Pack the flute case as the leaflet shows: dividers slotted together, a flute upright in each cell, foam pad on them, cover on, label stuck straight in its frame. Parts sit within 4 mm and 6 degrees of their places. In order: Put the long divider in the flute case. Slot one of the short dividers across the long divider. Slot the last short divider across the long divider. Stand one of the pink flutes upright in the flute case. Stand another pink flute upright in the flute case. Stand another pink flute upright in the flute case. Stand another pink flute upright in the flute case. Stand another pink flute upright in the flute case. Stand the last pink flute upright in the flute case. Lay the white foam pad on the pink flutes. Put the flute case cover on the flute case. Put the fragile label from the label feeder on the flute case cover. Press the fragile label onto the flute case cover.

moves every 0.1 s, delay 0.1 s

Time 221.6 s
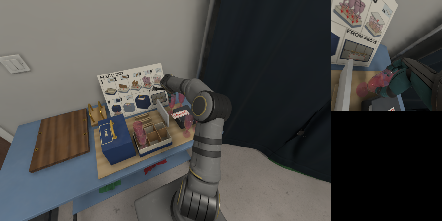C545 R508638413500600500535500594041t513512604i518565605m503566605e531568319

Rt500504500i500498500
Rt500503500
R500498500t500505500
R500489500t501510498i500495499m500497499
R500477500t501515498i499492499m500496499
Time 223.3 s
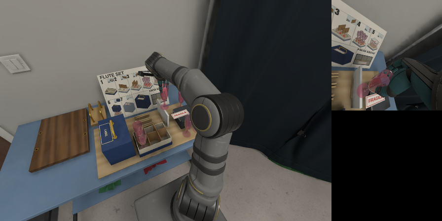C545 R495606393500600501535500594040t513513605i518565606m503567605e526554300

R466513448
R467514449
R470512454
R475510460
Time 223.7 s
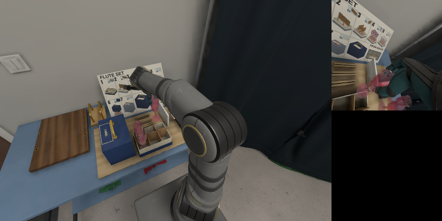C545 R483611374500600501535499594040t513513605i518565606m503567605e520550286

R481507471
R487505480
R493503491
Rt499513498
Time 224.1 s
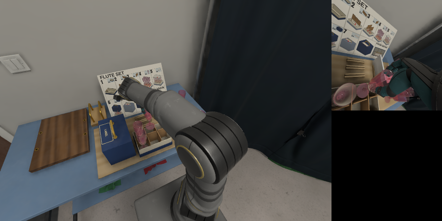C545 R476613364500600500535500594040t513513605i518565606m503567605e516549278

hold
hold
R501500500
hold
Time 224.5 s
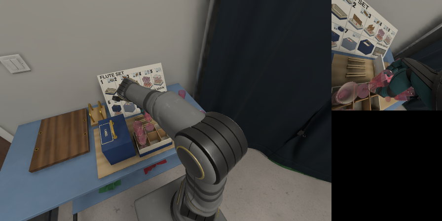C545 R476614364500600500535500594040t511513604i518565606m503567605e516549278

hold
hold
Rt502513498
hold
R500500501
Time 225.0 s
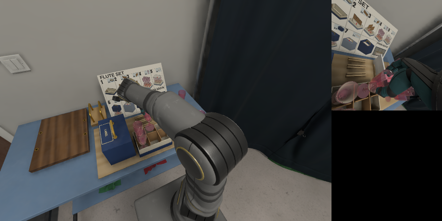C545 R476614364500600500535500594040t512513604i518565606m503567605e516549277

R500501501501500501500
R500502501502500502500
R500502500
R500504500
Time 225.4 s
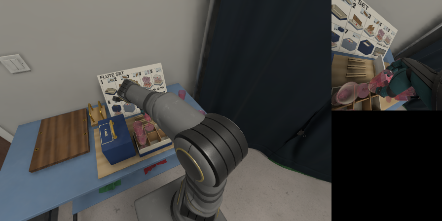C545 R476614364499600501535499594040t512513604i518565606m503567605e516549277

R500507501
R500509501501500500500
R501509500
R501507500
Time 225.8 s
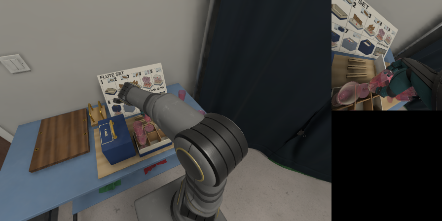C545 R476617364498600502535498594040t512513604i518565606m503567605e516549277

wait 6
R501500501
hold
hold
R502506499
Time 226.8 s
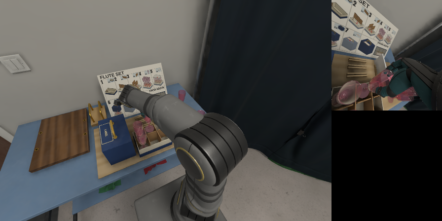C545 R476618364498600503535498594040t512513604i518565606m503567605e516549277

R502512498
R502516498
R501518499
R500522501
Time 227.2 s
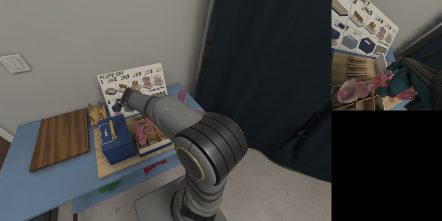C545 R476621363498600503535498594040t512513604i518565606m503567605e516549278

R500527501
R500529502
R500527501e508503525
R500522501e507503521
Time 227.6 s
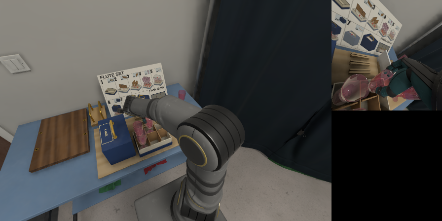C545 R476630363498600503535498594040t512513604i518565606m503567605e518550283

R500516501
R500510500
R500506500
hold
